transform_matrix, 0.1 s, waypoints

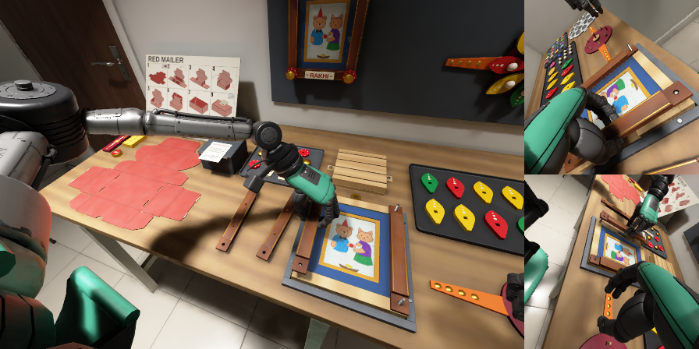R 386 -212 120, 0 0 -100, 17 99 0, 35, tips 15 22 124, 24 72 125, 7 72 125, -10 40 66, -21 39 60. L 447 124 58, 1 -2 -100, -13 99 -2, 22, tips 15 -28 124, 23 -66 125, 6 -65 125, -10 -42 56, -22 -42 51. Base. Head 30 35. Camera 141 44 480, 62 41 -67, 49 -87 -7
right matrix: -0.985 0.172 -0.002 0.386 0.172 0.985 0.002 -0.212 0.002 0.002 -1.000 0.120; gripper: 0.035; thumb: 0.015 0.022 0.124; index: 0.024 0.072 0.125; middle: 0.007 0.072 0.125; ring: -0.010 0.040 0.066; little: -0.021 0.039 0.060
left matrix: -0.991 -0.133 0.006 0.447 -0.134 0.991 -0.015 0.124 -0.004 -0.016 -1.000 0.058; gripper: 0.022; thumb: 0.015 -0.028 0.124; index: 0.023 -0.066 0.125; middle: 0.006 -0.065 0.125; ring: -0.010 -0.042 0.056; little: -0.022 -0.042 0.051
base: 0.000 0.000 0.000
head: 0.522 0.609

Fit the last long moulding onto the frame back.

right matrix: -0.985 0.172 -0.001 0.386 0.172 0.985 0.002 -0.213 0.002 0.002 -1.000 0.119; thumb: 0.015 0.021 0.124; middle: 0.006 0.071 0.125
left matrix: -0.990 -0.141 0.004 0.447 -0.141 0.990 -0.005 0.124 -0.003 -0.006 -1.000 0.056; gripper: 0.008; thumb: 0.018 -0.056 0.114; index: 0.022 -0.053 0.121; middle: 0.006 -0.051 0.119; ring: -0.010 -0.041 0.056; little: -0.021 -0.041 0.051
head: 0.522 0.608
